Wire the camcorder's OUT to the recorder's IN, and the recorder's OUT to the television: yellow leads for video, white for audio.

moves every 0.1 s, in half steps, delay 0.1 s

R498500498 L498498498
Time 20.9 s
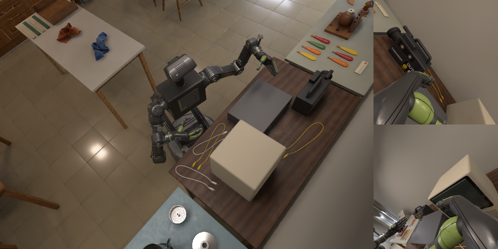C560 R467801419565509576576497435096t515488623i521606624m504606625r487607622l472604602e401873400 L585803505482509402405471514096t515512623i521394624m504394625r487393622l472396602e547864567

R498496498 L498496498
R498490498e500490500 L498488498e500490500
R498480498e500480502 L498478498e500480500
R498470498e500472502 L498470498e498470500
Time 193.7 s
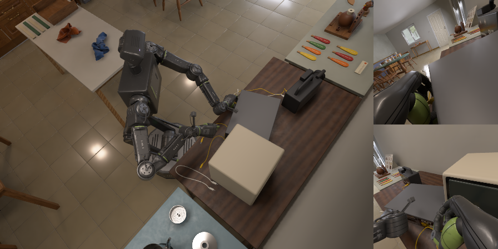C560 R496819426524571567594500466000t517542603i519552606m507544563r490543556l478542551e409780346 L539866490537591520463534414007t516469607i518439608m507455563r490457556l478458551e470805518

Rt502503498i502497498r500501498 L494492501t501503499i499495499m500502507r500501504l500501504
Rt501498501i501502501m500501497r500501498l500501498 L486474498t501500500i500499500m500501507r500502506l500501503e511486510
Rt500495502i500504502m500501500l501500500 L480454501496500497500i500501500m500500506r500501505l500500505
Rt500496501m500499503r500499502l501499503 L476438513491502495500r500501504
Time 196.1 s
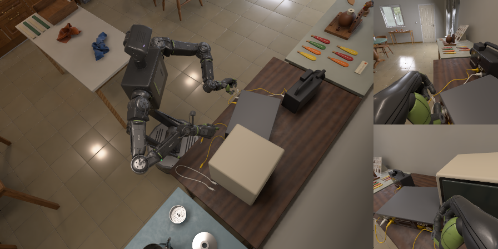C560 R496819424535571562587500451000t517542603i520552606m507546561r490544555l478543549e398780359 L540834494556581481451515414011t517471607i517435608m507457574r490459566l479461559e494798556

Rt500495502i500504502m499500500r499501499l500500501 B527544429
Rm500499503r500499502l501499503 B528545426
Rt501506497i501494497m500498506r500498504l501498504 B529545424
Rt504519487i504483487r500498504l501498503 B529544426
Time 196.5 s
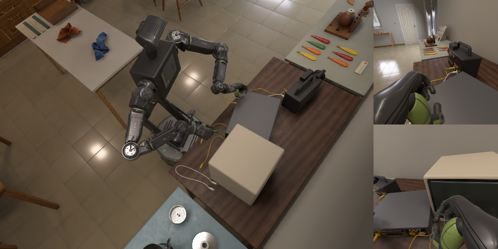C560 R496819420548571552574500433000t517539604i520554607m506545563r490543556l478542551e385780379 L554834478551581469433515428011t517471607i517435608m507457574r490459566l479461559e523798549

Rt505525480i505477480m500500502r500500502l501499501 B528543429
Rt504520485i504482485m500501498r500501498l500501498 B526540434
Rt504516489i504485489l500501498 B522536442
Rt503512492i503489492m500500497l500501498 B518531450
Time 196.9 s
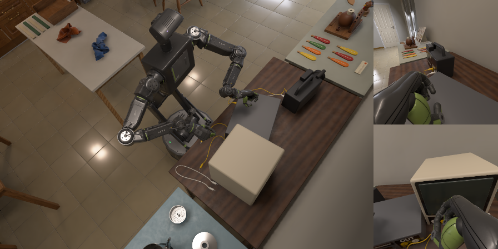C560 R495819416557571542559500419000t516542603i519552606m506545563r490543556l478542551e378780398 L564834461543581460419515443011t517471607i517435608m507457574r490459566l479461559e548798537

Rt502507495i502493495m500501497r500501498l500501498 B514524460
Rt502503498i502497498r499501498 B510517472
Rt501498500i501502500m500501497r499501498l500501498 B506510484
Rt501495502i501504502m501500500r500501499l500501500
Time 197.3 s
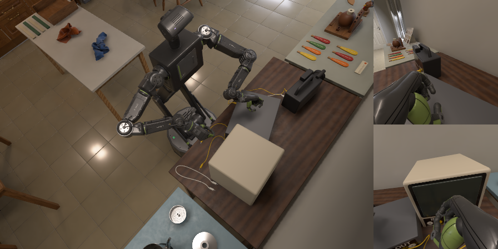C560 R494819415561571536551500414000t517541603i521552606m506546560r490544554l478543549e376780408 L567834453539581456414515451011t517471607i517435608m507457574r490459566l479461559e558798530

Ri499503502m500499503r500499502l501499503
Rt501506497i501494497m500498506r500498504l501498504
Rt503519488i503483488r500498504l501498504
Rt504525480i504478480r500500502l501499501
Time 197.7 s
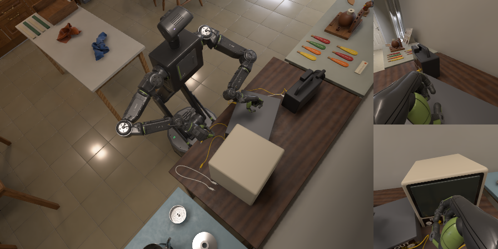C560 R493819414561571536551500414000t518541603i521551605m507544565r490542558l478541552e376780408 L567833453539581456414515451011t517471607i517435608m507457574r490459566l479461559e558798529

Rt504520485i503482485m500501498r500501498l500501498
Rt504516489i504485489m500500497l500501498
Rt503512492i503489492m500500497l500501498
Rt502507495i502493495m500501497r500501498l500501498
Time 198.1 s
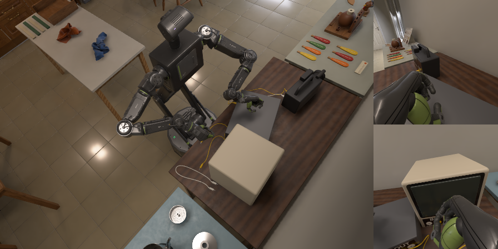C560 R494819414561571536551500414000t516542603i519552606m507544562r490543556l478542551e376780408 L567834453539581456414515451011t517471607i517435608m507457574r490459566l479461559e558798530

Rt502503498i502497498m500501497r500501498
Rt503501499i501502501
Rt518509500i499513510m500495510r500498502
Rt534522496i499554515m498506546r500494523l502495507
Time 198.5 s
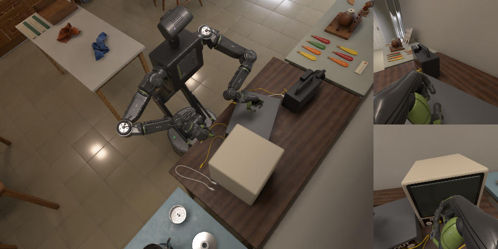C560 R494819414561571536551500414000t522543604i520556609m507544562r490543555l478543549e376780408 L567834453539581456414515451011t517471607i517435608m507457574r490459566l479461559e558798530

Rt539535487i504578498m497553565r497517557l500501537
Rt527542477i508572479m498604536r492572558l490537554
Rt506541472i507539476m500601495r492606517l482585527
Rt493528480r495584485l482577499
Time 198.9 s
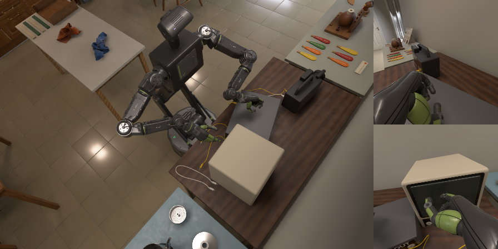C560 R494819414561571536551500414034t563588584i526640601m504635618r483606620l472579606e376780408 L567834453539581456414515451011t517471607i517435608m507457574r490459566l479461559e558798530

Ri500503497m500517485l489542481
Rt498500502i495485514m499487509r501504497l498509491
Rt499483511i490452529m499438521r502468518l501489508
Rt490467514i492422526m501403494r505418511l508446515
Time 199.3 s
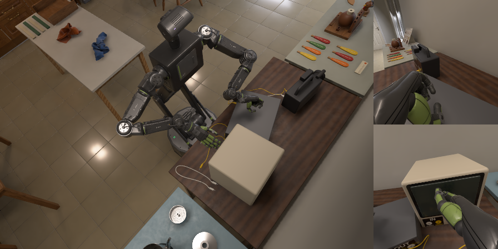C560 R494819414561571536551500414015t555597580i521625614m503628620r483634608l461617590e376780408 L567834453539581456414515451011t517471607i517435608m507457574r490459566l479461559e558798530

Rt476457506i496429512m503415458r507406470l515423489
Rt471460496i501452498m502457455r506436451l514438462
Ri501480496l512474460
Rt488486497i501490497m500498493
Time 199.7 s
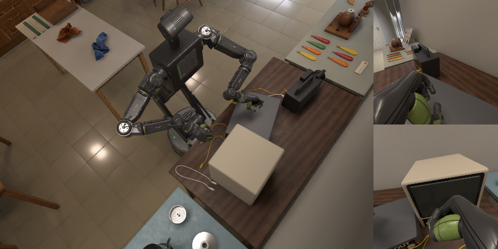C560 R494819414561571536551500414000t526549583i517551625m506544580r490540573l477539566e376780408 L567834453539581456414515451011t517471607i517435608m507457574r490459566l479461559e558798530

Rt496496498i500496499m500500495r500500494l501500494
R504506503500500498500t498498498i500496499m500500496r500501495 L504498511t500495500i501505500
R514526502499500492500 L518500529498496502500
R524548504500498484500t499499499i499500500 L531502549498492502500i501505500
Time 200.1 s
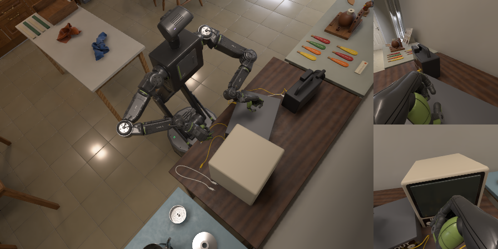C560 R495822414563569536551499414000t522545580i518546624m506544575r490540566l478539560e377782408 L569834455540581456415514450005t517468607i518438608m507457574r490459566l479461559e559798532

R533570507501496478500i500502501 L543502567497490504500i500505500
R541584508500496474500 L553502581495488503500t500499500i500505500e521488578
R547594509500494472500 L561504590493486503500t500498500i500505500e521482590
R547596511502496476500 L565504595493486503500t500497500i501505500e514480595
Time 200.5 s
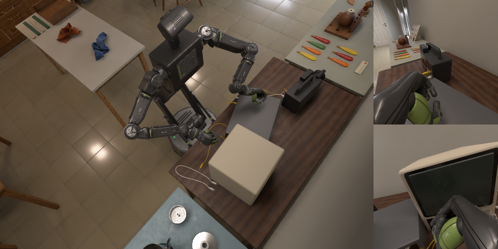C560 R505839415573555539553489416000t521544580i518548625m506544575r490541566l478539560e381802414 L580835472542580457419511442000t517466607i519444608m507457574r490459566l479461559e563796549

R544582515500498484500 L564504597493486503500t500497500i501505500e508478596
R540562516 L569508595493484503500t500497500e503476591
R532544513 L574512588493484503500t500497500e496478580
R523528507 L582516577494486501500t500496500e494478568
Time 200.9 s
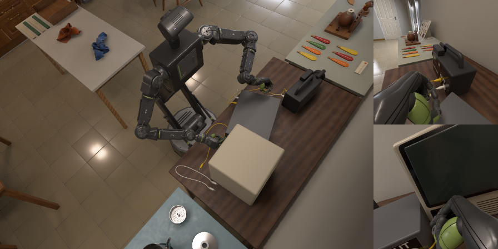C560 R514854418577550540553486417000t521544580i518548625m506544575r490541566l478539560e390818424 L596837492545579458426505433000t517462607i519449608m507457574r490459566l479461559e564791569

L587524566494486501500t500495500e494482552
L591534552494486501500t500498499i500502499e496490530
L590542536494490501500t500498498i500503498m500500498r500500498l500500498
R498498500 L580550518494492501500m500500497r500500497
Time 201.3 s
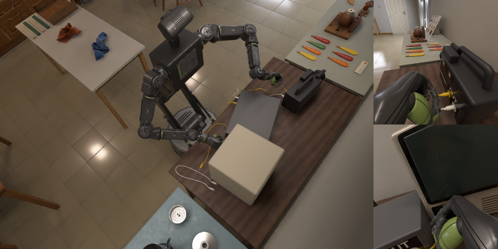C560 R515855418577550540553486416000t521544580i518548625m506544575r490541566l478539560e391820424 L617845504548577458433501426000t517460607i519449608m507457573r490459566l479461559e563789577

L558558492m500500497r500500497l500500497
L536556475m500500497r500500497
L520542473500500498500l500499498
R498498502 L509526481m500500498
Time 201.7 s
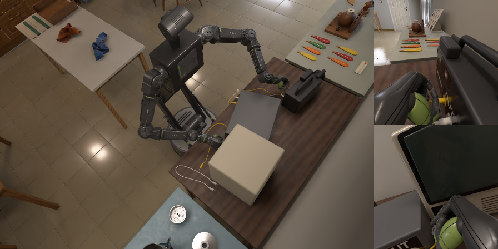C560 R516856418577550540553486416000t521544580i518548625m506544575r490541566l478539560e391820424 L627857501548577458435500424000t517460606i519449608m507456569r490459562l478460556e563795569

L501510490r500499499
hold
L498498502
hold
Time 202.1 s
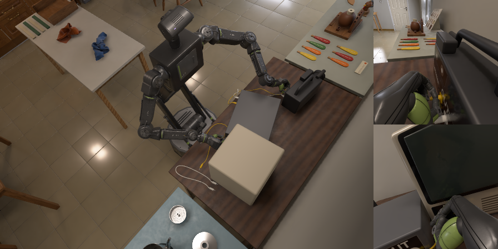C560 R515855418577550540553486416000t521544580i518548625m506544575r490541566l478539560e391820425 L627858500549577458435500424000t517460606i519449608m507456568r490459561l478460555e562796567

hold
hold
R498498498 L496496499
hold
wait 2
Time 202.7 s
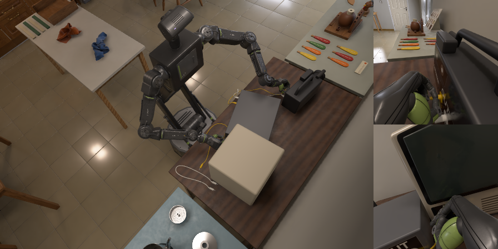C560 R515856418577550540553486416000t521544580i518548625m506544575r490541566l478539560e391820424 L627858500549577458435500424000t517460606i519449608m507456568r490458561l478460555e562796567

L507498493t501499499i501502499
L514498488
R498498500 L516498484
L516498486
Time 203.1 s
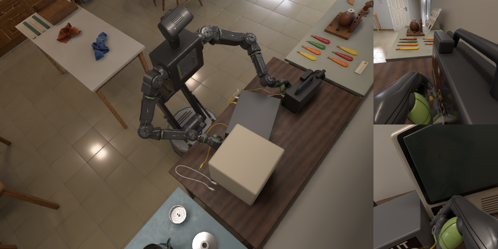C560 R515856418577550540553486416000t521544580i518548625m506544575r490541566l478539560e391820424 L630859498548577458435500424000t518461606i520449607m507457568r490458561l478460555e563797564

L516496484t500498499
L521496479t502488493i502510494e504496470
L526494476t504478485i504518486m500500499r500500499l501500499
L530494476t505472478i505522480m500500497r500499498l500500498
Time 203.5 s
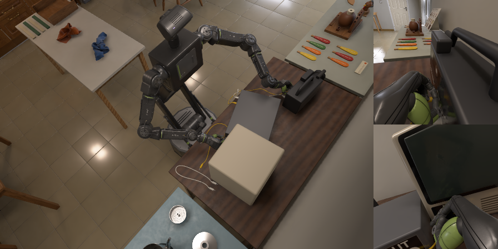C560 R515855418577550540553486416000t521544580i518548625m506544575r490541566l478539560e391819424 L632859496548577458435500424000t517461605i520451606m507457568r490458561l478460555e563797561

R502500498 L525496483t505472479i506523480r500500497l500499498
Lm500500497r500499497l500499498
Lm500499498l500499498
L513496496500498500500i506523479m500499498r499499498
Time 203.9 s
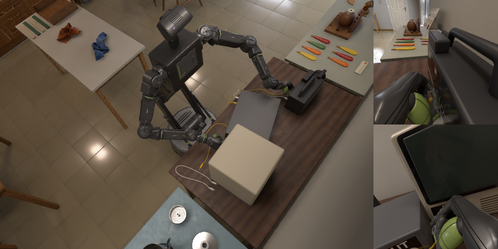C560 R515855418577550540553486416000t521544580i518548625m506544575r490541566l478539560e391819424 L633859494549577458434500425000t517459605i520450607m507456564r490458557l478458552e563797559

Ll500500499
Lm500499499
Lt504477482i505520482m500499497r500499498l500499498
Lt503481486i504517486
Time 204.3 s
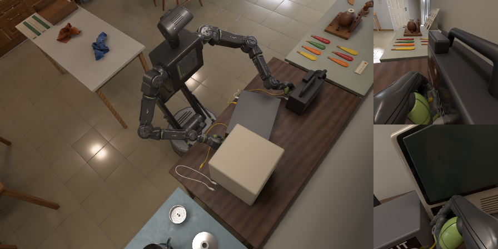C560 R515855418577550540553486416000t521544580i518548625m506544575r490541566l478539560e391819424 L634859493549577458435500424000t517459606i520450607m507455563r490457556l478458551e563797558

Lt503485489i504513490m500499497r500499498l500499498
Lt502490492i503509493m500499498r500499498l500499498
Lt501494496i502504497m500499498r500499498
Lt501499499i501499500m500499498r500499498
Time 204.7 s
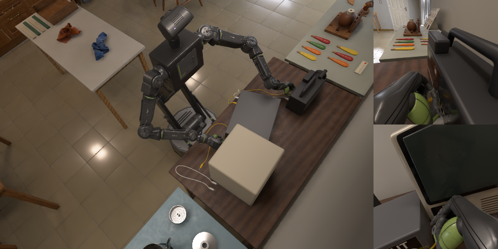C560 R515855418577550540553486416000t521544580i518548625m506544575r490541566l478539560e391819424 L635859493549577458435500424000t517460605i520450606m507454559r490456553l477457548e563797558

L506496501500502500500t500501500i500498501m500501502r500500501l501501502
L515494496498504500500m499502505r500501504l501502504
L521496497500506500500i499498501m499502507r500502505l501502504
L527496496500508498500m500501505r500502504l501502504
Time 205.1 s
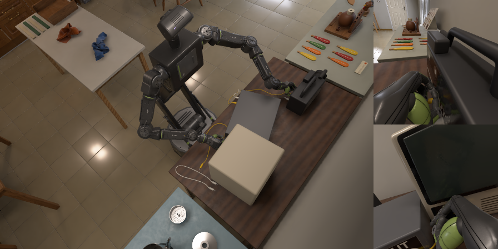C560 R515855418577550540553486416000t521544580i518548625m506544575r490541566l478539560e391819424 L636859493547577457433500426000t517462605i520451605m506456564r490458557l478458552e563797557

L531496495500506498500i500497502m500500504r500501503
L535496493500506500500t501489494i501505497m500500503l501501502
L539496494498506500500t504478486i504513490m500500501
L541496494498506500500t505471479i505519483m500500498r500499499l500499499
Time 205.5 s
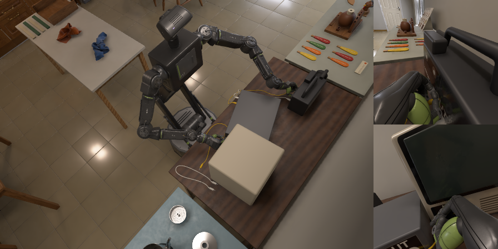C560 R514855418577550540553486416000t521544580i518548625m506544575r490541566l478539560e391819424 L639859492545577454429500429000t518462604i520452604m506456568r490459560l479460554e563797556

L541496496500506500500t505472481m500500497r500499498l500499498
Lt505472481m500500497r500499497
L520496503i505520482m500499498l500499498
L502492512t505472480m500499498r499499498
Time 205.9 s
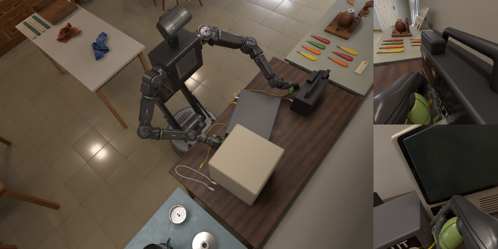C560 R515855418577550540553486416000t521544580i518548625m506544575r490541566l478539560e391819424 L642859491544576453427500432000t518461605i520452606m506456564r490457557l478459552e563797556

L487480522t505474481i506519482m500499498r499499498l500499498
L468464524t503482487i504514488m500499497r500499498l500499498
L464450523t502488492i503509493r500499498
R493496503500500498500 L469446520t502490493i503506494m500499497r500499498l500499498e506470539
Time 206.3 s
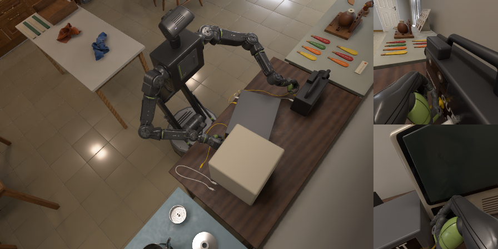C560 R516855418577550540553486416000t521544580i518548625m506544575r490541566l478539560e391819424 L638852495544576453427500431000t517460605i520451606m506454561r490456555l478457550e564793565

L476452513t502492494i502505495r500499498
R500500498 L485464508t501497497i502501498m500499498r500499498l500499498
L491476505t500502500i500497501m500500499l500500499
Lm500501503r500501502l501502503
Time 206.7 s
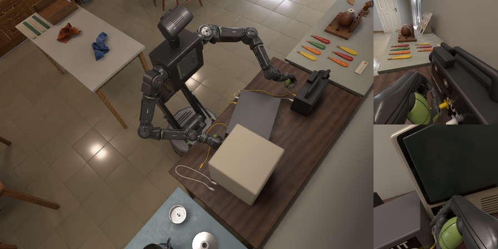C560 R515855418577549540553486416000t521544580i518548625m506544575r490541566l478539560e391820425 L634844497544577453427500431000t517460604i521449606m507454559r490456553l477456548e565789570

Lm500502506r500501504l501502505
Lt502491495i502508495m500502507r500502506l501502505
Lt503480486i504518486l501501503
R499498504 L491490505t503482488i504516488
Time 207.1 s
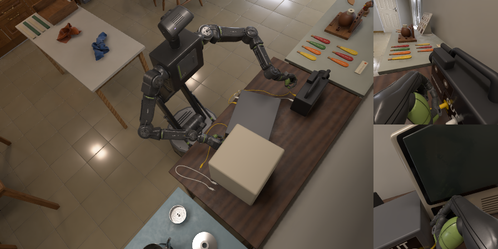C560 R515855418577549540553486416000t521544580i518548625m506544575r490541566l478539560e391820425 L634844498544577453427500431000t518460604i520449605m507456566r490458559l478459553e565789570

R506498511 L479476507500504500500t501490494i502507495m500501503r500500502l501501502
R513498518 L464460511500506500500t500503500i500494501m500500505r500501505l501502503
R515498520 L452448513500508500500t500509502i499489503m500500504r500500504l501502504
R511498520 L437444513500512500500t500511502i499487503r499499503
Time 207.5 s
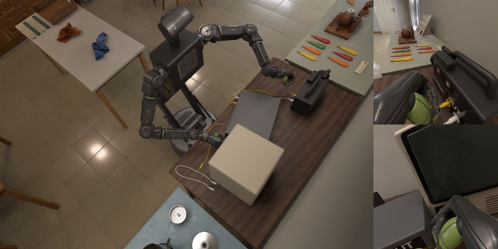C560 R518855421577549540553486416000t521544580i518548625m506544575r490541566l478539560e393822426 L627837500542577452425500434000t517462604i519444606m507456570r490459563l479461556e564785577

R505498521 L422444509502516502500t500508502i499492502m500500504r500500502l500500502
R506498529 L411452503504518503500t500504500i499496500
R509498536i500498499 L403464498504520503500t500502500l500500501e494476529
R510498542i500496499 L402476493503522505500t500502500i500498500r500501501l500500501
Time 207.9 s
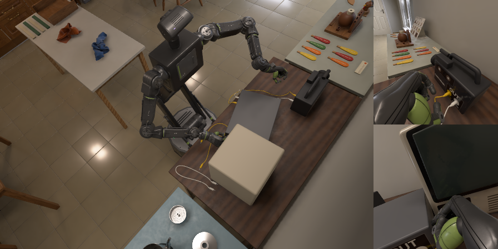C560 R518855423577550539552485416000t521544580i516553626m506544575r490541566l478539560e393823428 L607826499535578448417501445009t517470606i518436608m507456574r490459565l479461559e562779586

R513498546i500496499 L404480494505522505500i500499500
R517500551 L412484495505522505500t500502501i500498500
R520500554i501492498 L426486497503518505500
R521500560i502489497 L440488497504514503500
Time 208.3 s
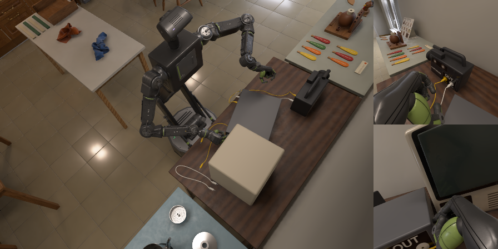C560 R518855426578551537550485415000t521544580i515559627m506544575r490541566l478539560e393825430 L587822497525581447409500458012t518472606i518434608m507456574r490460566l479461559e561778588

R523500564i502487496 L458492500502512502500
R524500568i503483496 L473496502500508502500t500499500i500501500
R526500571i503480495
R530500573i504476494
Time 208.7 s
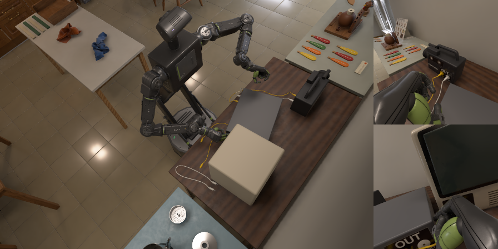C560 R518855430578551535549485414000t521544580i514566628m506544575r490541566l478539560e393827434 L579821496521582446407500464012t518472607i518434608m507456574r490460566l479461559e561778588

R529500575i504473493e521514509
R527500575i504473492e519512509 L503500507
R524500570i505473492e518514515 L501498506500500500500
R521500564i505473491
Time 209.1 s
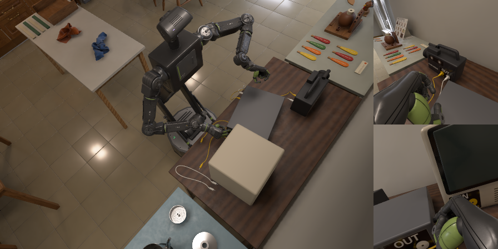C560 R520855436578551536549485414000t521544580i516560628m506544575r490541566l478539560e395829436 L580821497521582447407500463012t518472607i518434608m507456574r490460566l479461559e561778589

Ri504472490
Ri501475489
R511498534i505476489
Ri504478490
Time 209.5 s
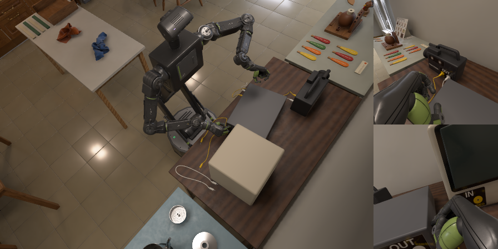C560 R521855440578550538551485415000t521544580i517548625m506544575r490541566l478539560e395830437 L580821497521582447407500463011t518472607i518434608m507456574r490460566l479461559e561778588

Ri505478489
Ri504480490
R506498529
R504498539
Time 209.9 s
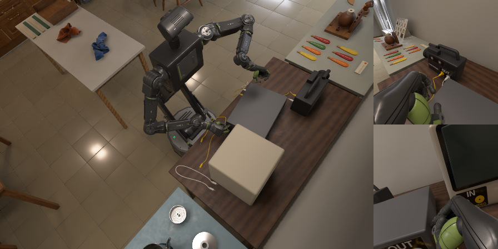C560 R522855440578550538551485415000t521544580i518545624m506544575r490541566l478539560e396830437 L580821497521582447407500463011t518472607i518434608m507456574r490460566l479461559e561778588

R503498545
R505498551i504482491
R504498553i504482491
R506498557i504482491
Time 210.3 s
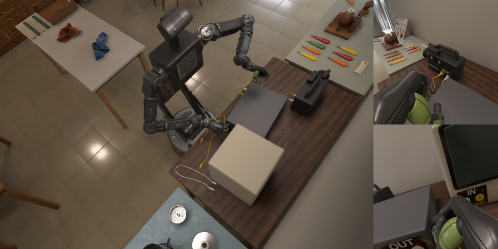C560 R521855444578550538551485415000t521544580i517548625m506544575r490541566l478539560e395832440 L580821496521582447407500464011t518472607i518434608m507456574r490460566l479461559e561778588

R507498560i504481491
R509498560i504479490
R510498556i505477489
Ri505476489
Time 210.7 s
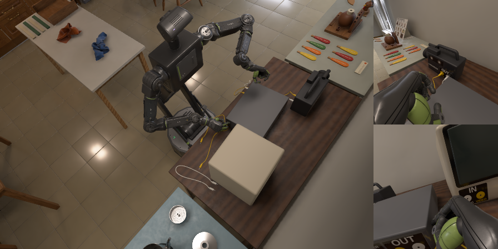C560 R520855448578551537550485415000t521544580i516552626m506544575r490541566l478539560e394833444 L580821496521582447407500463011t518472607i518434608m507456574r490460566l479461559e561778588

R507498533i505475488
R500498516i505475488
R486490496502494500500i505475488
R471478477500496502500
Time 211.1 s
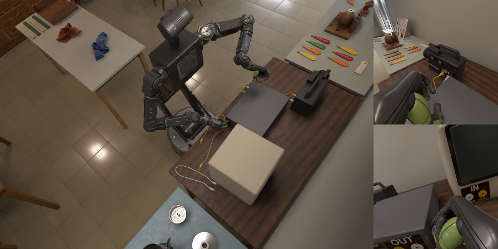C560 R519855449577550540553486416000t521543580i519536620m506544575r490541566l478539560e393832442 L580821498521582446407500463011t518472607i518434608m507456574r490460566l479461559e561778588

R459462462497500506500i502491495
R453444463494502511500i499503502e470444429
R456436469492502513500i499506503
R461438476492502511500i499506503
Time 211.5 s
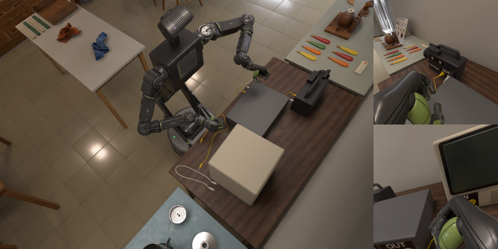C560 R510844442574557536552486416000t521543581i518540622m506544575r490541566l478539560e386821429 L580821497521582446407500463011t518472607i518434608m507456574r490460566l479461559e562778588

R468450485495500509500i499504502
R475462490495500507500i499502501
R483474493497500506500i500502501
Ri499503501
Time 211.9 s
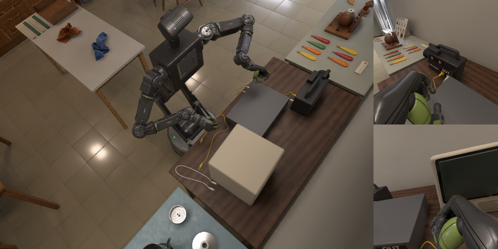C560 R504836439570563534553486416000t521544580i518545624m506544575r490541566l478539560e383814423 L580821497521582446407500463011t518472607i518434608m507456574r490460566l479461559e562778588

hold
hold
B500498500
B498493500
